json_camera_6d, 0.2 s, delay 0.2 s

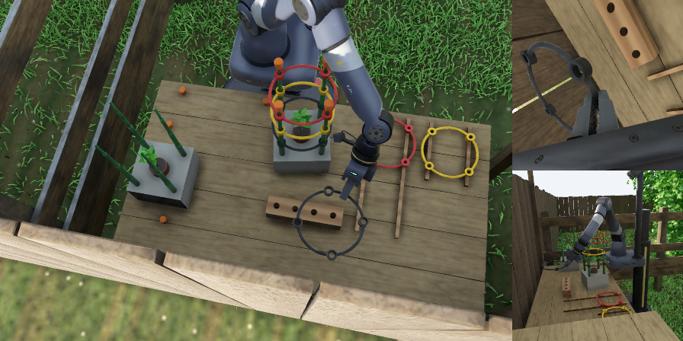R 243 64 1221, -24 77 60, 45 -46 77, 7. Base. Camera 2087, -8 -33 -94
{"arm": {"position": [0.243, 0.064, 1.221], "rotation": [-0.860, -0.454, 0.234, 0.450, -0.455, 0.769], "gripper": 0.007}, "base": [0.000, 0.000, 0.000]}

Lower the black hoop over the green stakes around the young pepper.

{"arm": {"position": [0.163, 0.064, 1.160], "rotation": [-0.767, -0.580, 0.272, 0.553, -0.385, 0.739], "gripper": 0.000}, "base": [0.000, 0.000, 0.000]}
